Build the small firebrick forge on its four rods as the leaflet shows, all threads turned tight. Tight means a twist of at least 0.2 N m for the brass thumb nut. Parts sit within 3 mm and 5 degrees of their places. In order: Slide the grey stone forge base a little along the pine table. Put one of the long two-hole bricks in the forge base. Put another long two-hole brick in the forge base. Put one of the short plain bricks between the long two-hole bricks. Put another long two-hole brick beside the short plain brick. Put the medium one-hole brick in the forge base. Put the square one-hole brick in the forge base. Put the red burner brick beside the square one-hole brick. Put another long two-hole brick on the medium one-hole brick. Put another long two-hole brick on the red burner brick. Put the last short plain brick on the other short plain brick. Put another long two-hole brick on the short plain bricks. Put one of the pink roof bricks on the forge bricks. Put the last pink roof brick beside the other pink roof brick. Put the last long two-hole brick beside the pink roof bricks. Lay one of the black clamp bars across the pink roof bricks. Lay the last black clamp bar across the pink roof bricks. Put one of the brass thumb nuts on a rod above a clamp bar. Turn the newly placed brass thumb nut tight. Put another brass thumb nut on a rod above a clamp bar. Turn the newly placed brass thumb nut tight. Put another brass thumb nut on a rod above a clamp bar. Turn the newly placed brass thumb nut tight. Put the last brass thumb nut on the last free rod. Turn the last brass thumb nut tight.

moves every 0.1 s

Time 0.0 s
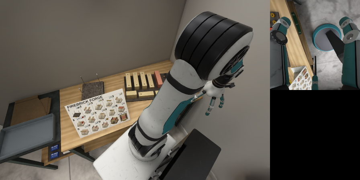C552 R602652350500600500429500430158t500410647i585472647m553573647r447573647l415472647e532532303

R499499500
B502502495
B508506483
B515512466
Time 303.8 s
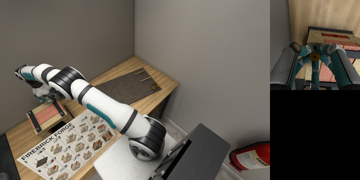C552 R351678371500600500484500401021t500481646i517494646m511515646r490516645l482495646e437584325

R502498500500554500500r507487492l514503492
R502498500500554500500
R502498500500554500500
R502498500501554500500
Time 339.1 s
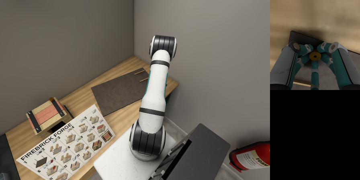C552 R541716423500600500400500509025t500479647i520494646m513517647r488516647l480494647e527573362

Rt500505500i496501500m497496500r503496500l504501500
Rt500503498i496501498m497496498r502497498l505502498
Rt500506496i490503495m493491494r506491494l510503494
Rt500510493i485505491m490486490r509487490l515505490
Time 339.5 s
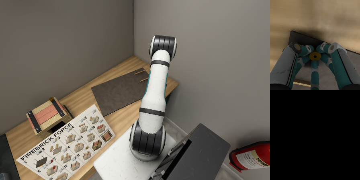C552 R541716423500600500400500509021t500481646i518494646m511516646r489514646l483494646e527573362

hold
Rm491488491r508489492
Rl513506493
hold
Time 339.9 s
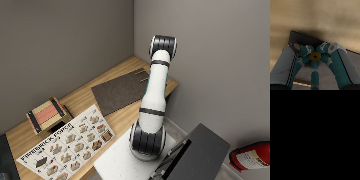C552 R541716423500600500400500509020t500482645i518494646m511515646r490514645l483494645e527573362

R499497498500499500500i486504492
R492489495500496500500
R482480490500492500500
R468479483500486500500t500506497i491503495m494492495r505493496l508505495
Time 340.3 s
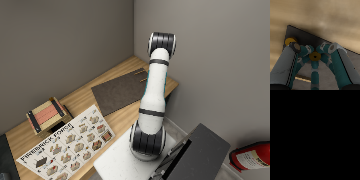C552 R535711421500600500400500500020t500482645i518494645m511515646r490514645l483494646e524569360

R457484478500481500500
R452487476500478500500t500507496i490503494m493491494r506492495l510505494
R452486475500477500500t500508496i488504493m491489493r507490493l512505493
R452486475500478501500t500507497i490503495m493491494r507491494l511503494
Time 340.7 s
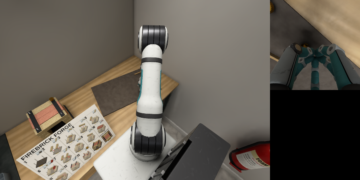C552 R515705411501600501405501468007t500488642i510496641m506509642r494509642l490497642e514559354

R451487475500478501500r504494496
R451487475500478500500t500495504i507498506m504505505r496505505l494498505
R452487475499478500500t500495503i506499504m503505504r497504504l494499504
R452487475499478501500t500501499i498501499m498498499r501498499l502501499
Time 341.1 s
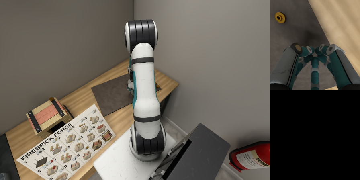C552 R494700401501600500421501439014t500484645i514495645m509512645r492512645l486496645e503552348

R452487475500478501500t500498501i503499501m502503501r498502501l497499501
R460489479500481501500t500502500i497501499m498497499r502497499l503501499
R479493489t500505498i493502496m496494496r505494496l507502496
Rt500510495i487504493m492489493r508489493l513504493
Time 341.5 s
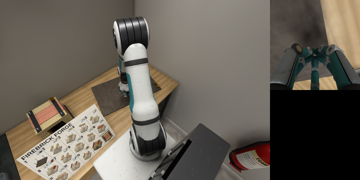C552 R481696395500600501435501424009t500486645i511496644m507510644r493509644l489496644e495547342

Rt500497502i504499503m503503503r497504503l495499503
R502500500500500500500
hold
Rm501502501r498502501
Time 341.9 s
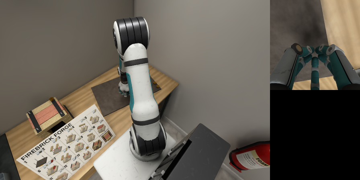C552 R481696394500600500435500424015t500484647i514495646m509512646r491513647l485495646e495548341

R502498501t500498500i503499500m501503500r498502500l497499500
R508496506500499500500t500495500i506498500m503505500r497505500l495498500
R516495513t500492500i509497500m505507500r495507500l492497500
R526499521500498500500t500492500i509497500m505507500r495507500l492497500
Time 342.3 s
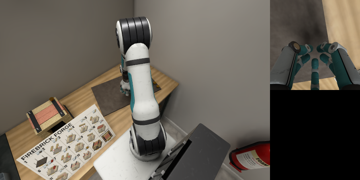C552 R484695397500600500436500423025t500479647i519494646m512516646r488517647l481494646e497548342

R532505528500498500500
R535508531500497500500t500497500
R535508531500497500500
R536508531500497500500
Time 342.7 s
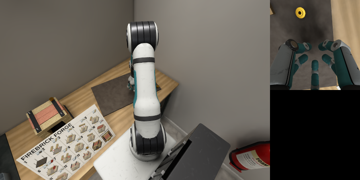C552 R498698410500600500439500421036t500474647i525492646m515521646r485521647l475492646e504554350

R536508531501497500500
R535508530501497500500
R532508528
R523510520500499499500
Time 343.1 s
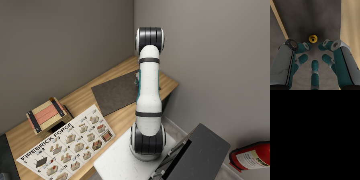C552 R514703424499600500442500418037t500473647i525492646m515521646r485521647l475492646e511562357

R514511511500499499500
R506506504
hold
hold
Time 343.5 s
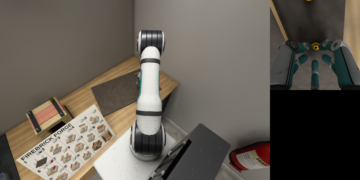C552 R517705427500600499443500418037t500473647i525492646m515521646r485521647l475492646e513566360

hold
R493498488498500502500t500498500i502499500m502502500r498502500l497499500
R487498478495500504500t500494500i505498500m504505500r496505500l494498500
R486504476495500504500t500491500i508497500m506508500r495508500l491497500
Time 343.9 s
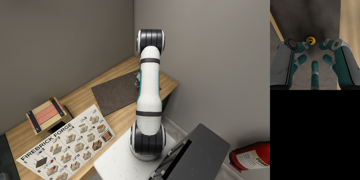C552 R513705421497600495443494418044t500470647i528491646m517524646r482524646l472491646e513564359

R489511481496500503500t500492500i508498500r495507500l492498500
R493510488497500502500t500495500
hold
hold
hold
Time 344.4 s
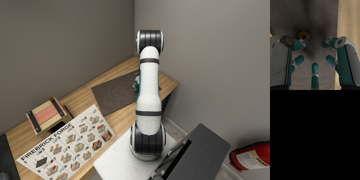C552 R510708417494600492443490418057t500463647i535489646m521529646r478530647l465489646e512566359

hold
hold
R500504499
R500508499
R500508499
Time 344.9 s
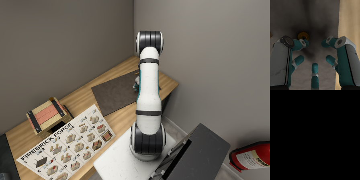C552 R510711417494600492443490418057t500463647i535489646m521529646r478530647l465489646e512567360

R501505499
hold
Rt500498501
R498501495
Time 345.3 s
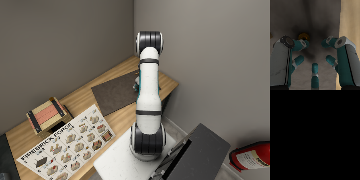C552 R511711418495600493443491418056t500465646i535489646m521529646r478530647l465489646e512567361

R497501493t500497501
R496501492
R496502492
R496503492
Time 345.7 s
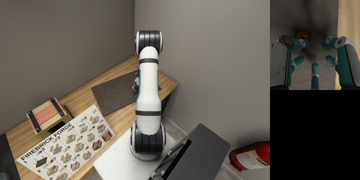C552 R509711416495600493443491418058t500462646i535489646m521529646r478530647l465489646e511566360

R496504492
hold
Rt500497502
Rt500496502
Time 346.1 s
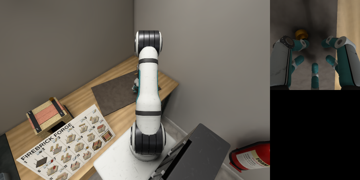C552 R508712414495600492443491418056t500465646i535489646m521529646r478530647l465489646e511566360

hold
hold
Rt500496501
R499501497t500495501
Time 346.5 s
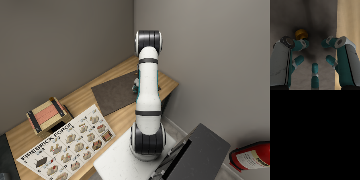C552 R508712414495600492443491418057t500464647i535489646m521529646r478530647l465489646e511566360

R498503495
R497504494
R497504494
R498505495
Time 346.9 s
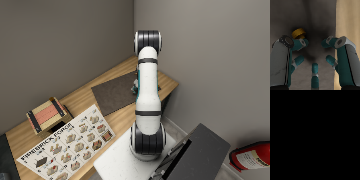C552 R507713412495600492443491418059t500461647i535489646m521529646r478530647l465489646e510566360

R498504495t500497501
R498498495
R498491496t500499500
R500481498t500502499
